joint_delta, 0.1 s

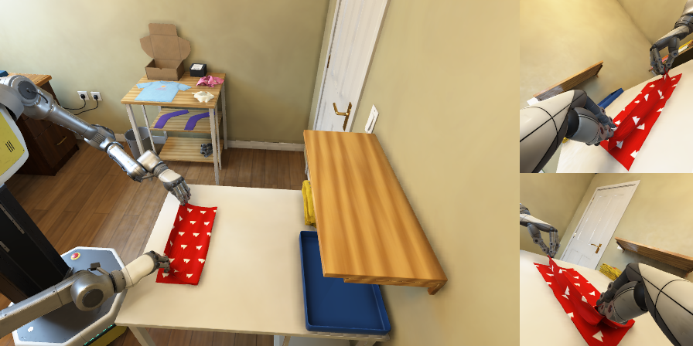R joints 20 46 -48 100 22 -8 35, 642 -155 831, 35 47 -81, 70 44 56, 0, tips 18 48 133, 26 55 136, 6 52 136, -11 47 129. L joints 12 34 -37 105 13 -22 22, 638 139 832, 47 -32 -82, -68 46 -57, 0, tips 19 -54 133, 28 -61 138, 8 -55 137, -11 -52 131. Torso joints 756. Base. Camera 960 -654 1697, 0 76 -65, 100 4 4

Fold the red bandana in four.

R494494499492497507494500t505535479i492474487m499486491r500500500 L494495499490497512495500t504466479i492529486m497516491r500499500 B500500500
